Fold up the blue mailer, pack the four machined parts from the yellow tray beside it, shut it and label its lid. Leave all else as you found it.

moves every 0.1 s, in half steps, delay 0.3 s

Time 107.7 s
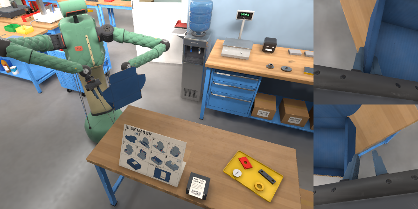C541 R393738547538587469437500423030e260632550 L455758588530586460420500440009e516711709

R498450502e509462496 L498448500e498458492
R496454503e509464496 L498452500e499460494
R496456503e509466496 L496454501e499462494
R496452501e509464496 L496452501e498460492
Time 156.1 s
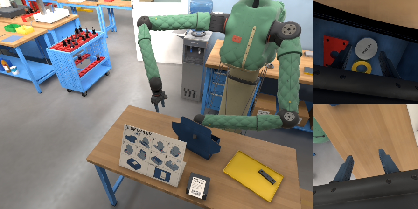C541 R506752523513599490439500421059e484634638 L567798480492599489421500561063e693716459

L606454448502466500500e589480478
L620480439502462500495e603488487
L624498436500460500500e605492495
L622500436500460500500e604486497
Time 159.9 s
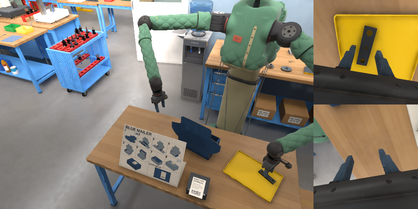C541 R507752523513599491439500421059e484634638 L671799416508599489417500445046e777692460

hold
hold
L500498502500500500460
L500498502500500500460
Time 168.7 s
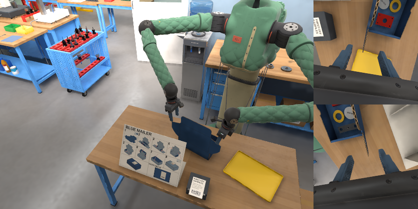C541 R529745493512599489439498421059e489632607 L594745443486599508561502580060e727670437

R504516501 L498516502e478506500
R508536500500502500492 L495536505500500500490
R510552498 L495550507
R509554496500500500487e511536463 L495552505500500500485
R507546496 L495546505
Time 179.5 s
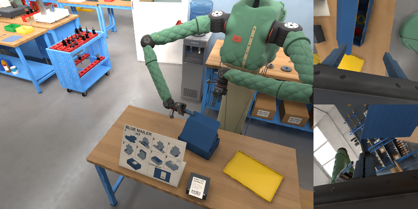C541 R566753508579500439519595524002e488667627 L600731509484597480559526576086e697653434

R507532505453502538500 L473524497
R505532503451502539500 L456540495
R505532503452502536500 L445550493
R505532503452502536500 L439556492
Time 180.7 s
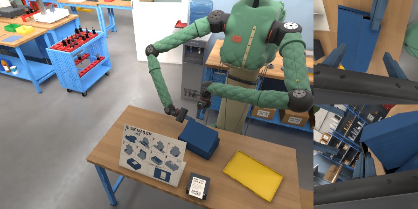C541 R568771510579500439454566440002e495690636 L575756505484597480559526576086e678667441

L493524485
L496508493
hold
hold
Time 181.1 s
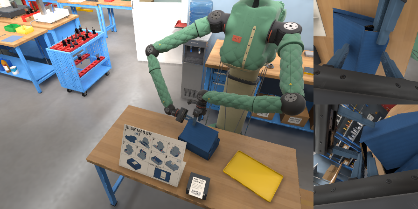C541 R568771510579500439454566440018e495690637 L570770502484597479559526576073e675674444

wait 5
R504498497
hold
hold
hold
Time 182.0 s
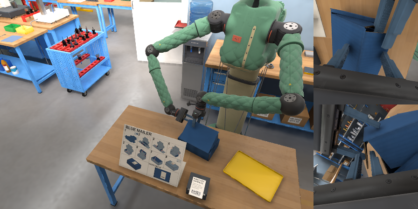C541 R568771510579500438454566441020e495690637 L569771501484597479559526576073e675675444

R465498528
R426500550506502501494
R400506531528508498500e478448515
R398512488551512498488
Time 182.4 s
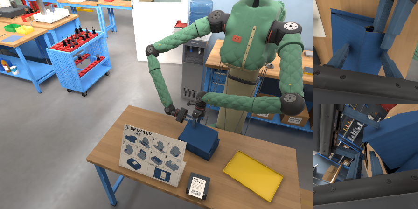C541 R568771510579500438454566441020e495690636 L569771501484597479559526576073e675675444

R404518448569516496500
R426520425573518497480
R436526407575520497500
R442530397575520499500
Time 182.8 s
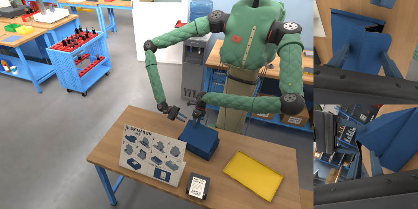C541 R549773515576511436452576457020e491680640 L569771501485597479559526576073e675675444

R465538389563516499500e530456327
R492544381549512500500e547502339
R531556394533508499500
R558554415520506500500 L500498500498500500497
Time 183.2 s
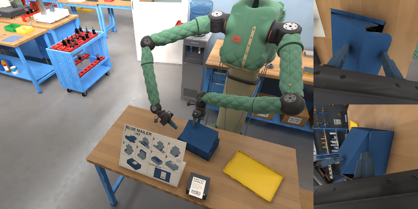C541 R534780497568542440453588508000e489663616 L569771501484597480559526576073e675675444

R568542455511504502500 L497504496493500506500
R562522491 L492510491488500511500
R537508511 L492516489481500516490
R518502511 L492520489475500519483
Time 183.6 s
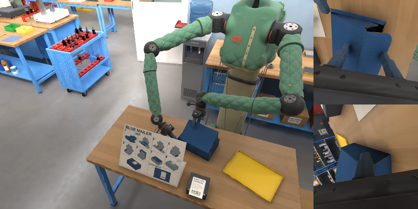C541 R537790475565556449455583534000e497664589 L569771501485597480559526576073e674675444

L497524496477500517500
L502524502484500513494
L510522510495502505500e493514507
L515520515507502494507
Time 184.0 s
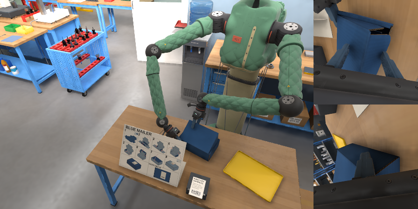C541 R544793474564558449454582535000e499666586 L567775499476592468556540572066e674678445

L519516521518500486500
L521514524523500483500
L519514523525500481500
L516514519527500480506
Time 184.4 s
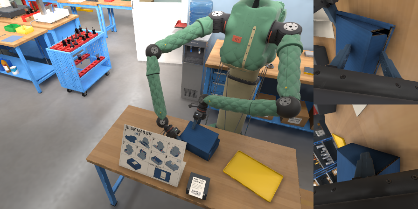C541 R545793474564558450454582535000e499666586 L568779500472589464555545570067e673681446

L513516516527500480500
L511518512527500480500
L510518510521500483500
L507516507516500487500e489508506
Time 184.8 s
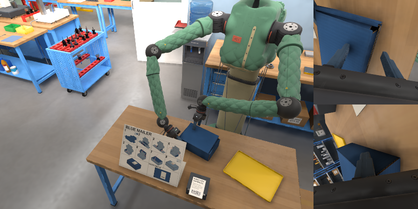C541 R545794474564557449455582535000e499666586 L572783504485597480559525576074e674682446

L507508505511500492500
L504500501505500497503
hold
hold
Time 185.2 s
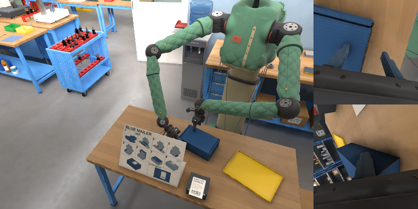C541 R545794474564557449455582535000e499666586 L573787506496600495561506579074e674683447

hold
hold
hold
R478478504500500500510 L502482502
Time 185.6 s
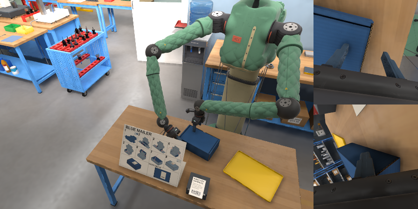C541 R545794474564557449455582535000e499666586 L573787506498600497562503579077e674683447

R455452509500500500530 L502466502
R438416519 L502450502
R440392527500500500521 L502444502
R437386539 L502436502e496466491
R428388549 L504430501
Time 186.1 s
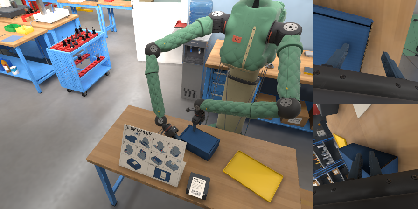C541 R540790475564557449455582535027e497663588 L573784506498600497562503579077e674682446

R419408562 L502430500
R410420569e479460566 L502434500
R405430575e481478575 L502440500
R403436575500498500503e482492583 L504448501
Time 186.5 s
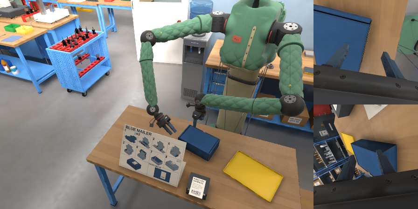C541 R526768483564557449455582535048e491644600 L573771507498600497562504579077e675675444

R407438574e487494576 L504456501
R410440571e492488561 L502462500
R430450557e495500544 L504480499
R451462539e497514535 L504492499
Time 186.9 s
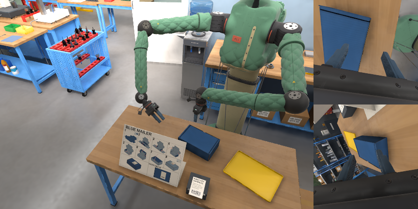C541 R506753498564557449455582535048e486635619 L573759507498600497561503579077e676668442

R476476521e498518513
R495492507e500518492
hold
hold
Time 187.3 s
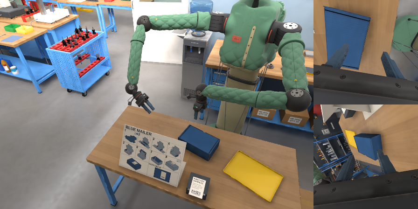C541 R490743510564557449455582535051e484632634 L573754506498600497561503579077e677666441

B500500499
B501504493
B504511480
B507519465
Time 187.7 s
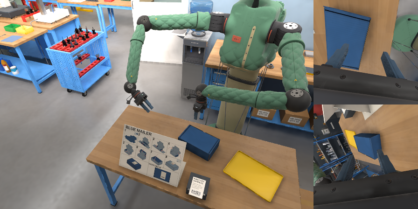C541 R489742511565557450455582535051e484633636 L573755506498600498562503579077e676666441

B509526452
B511532440
B513536431
B515538427
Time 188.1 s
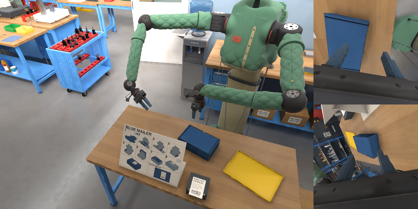C541 R486742518562557446457582537051e488632643 L569755509498600497566503575077e669666438

B515540423
B514539426
B514537430
B512532439
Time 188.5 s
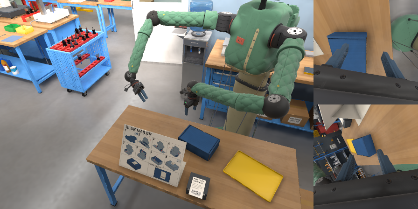C541 R478742543550557435464582545051e504632666 L558755518497600498579503561077e642666429

B509526449
B507520461
B505513476
hold
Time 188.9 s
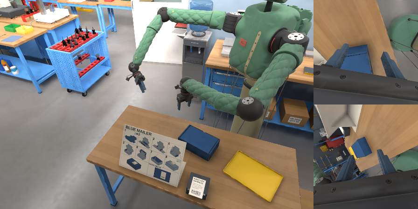C541 R475742570536557427474582551051e525633685 L549755530497600499590503544077e613666426

hold
hold
hold
R504500497 L504502497
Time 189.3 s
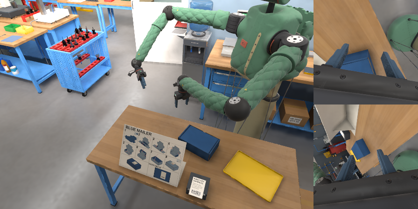C541 R475742581530557424478582553051e534633692 L545755535497600499593503537077e601666427

R503508495e490526480 L504510497e497518505
R504522497e490540482 L504524497e495532507
R504536499e490552482 L502536498e495544507
R502544500e490558482 L502544500e495548507
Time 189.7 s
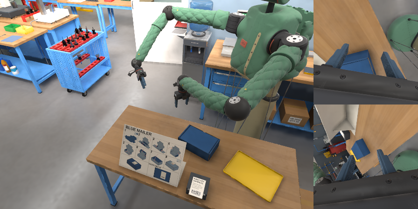C541 R475743581530557424478582553051e534633692 L546755535497600499593503537077e602666427

R502546500e490560480 L502548502e495552507
R504546499e490560482 L504548499e495554507
R504542499e490560482 L504546499e497554507
R504536499e490554482 L504538499e495546507
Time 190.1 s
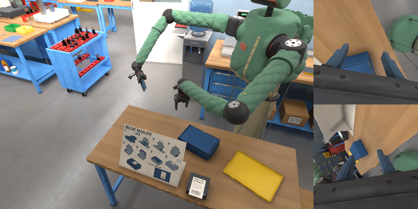C541 R475750581531557424478582553051e533640691 L546762535497600499593503537077e602673427

R504536499e490554482 L502538500e495546507
R502536500e490554482 L502536500e495546507
R502536500e490552482 L502536500e495544507
R502532500e490550482 L502534500e495542505
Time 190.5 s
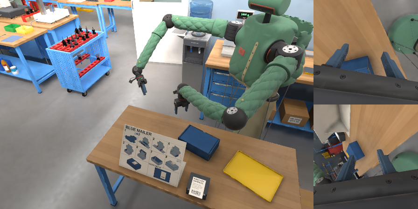C541 R475760581531557424478582553051e533650691 L546773535497600499593503537077e602683427

R502538500e491554484 L504540499e495546505
R502540500e491558484 L504542499e497550505
R504542499e491558484 L504542497e497550505
R504540499e491558484 L502542498e497550507
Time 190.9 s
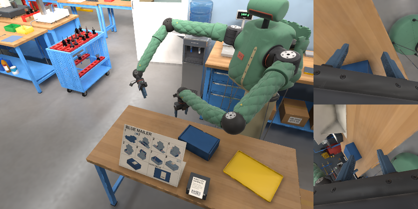C541 R475768581531557424478582553051e533658691 L546781535497600499593503537077e602691427

R504536499e490552482 L502536500e495546507
R502534500e491550484 L502534500e495544507
R502530500e492550483 L502532500e495540505
R502522500e493544487 L504524499e495536505
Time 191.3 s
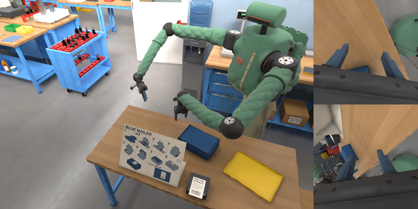C541 R475778581531557424478582553051e533668691 L546790535497600499593503537077e602701427

R502508500 L504510499
R504500499
hold
hold
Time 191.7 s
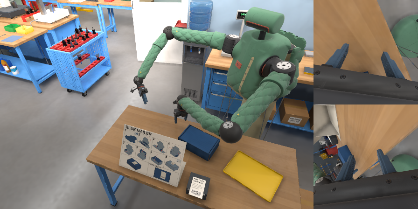C541 R475785581531557424478582553051e533675692 L546797535497600499593503537077e602708427

hold
L502470491504496499497
L502436481507492496500
L504400471513488495497
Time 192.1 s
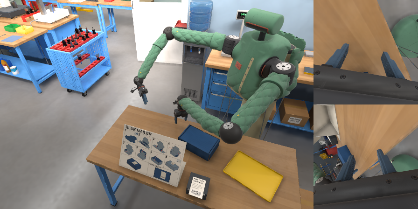C541 R475785581531557424478582553051e533676692 L546797535497600499593503537077e602708427

L507384466515486495497e534456456
L506372460517484492500e539452453
L504368460517484492500e542452455
L504366460517484492500e543456459
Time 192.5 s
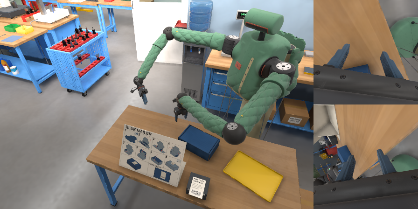C541 R475785581531557424478582553051e533676692 L546786532499600504591499542073e606704421

L505370462517484492495e538458466
L504366460519482492500e542458465
L505370456519482492500e544464466
L507372443519482492500e548468468
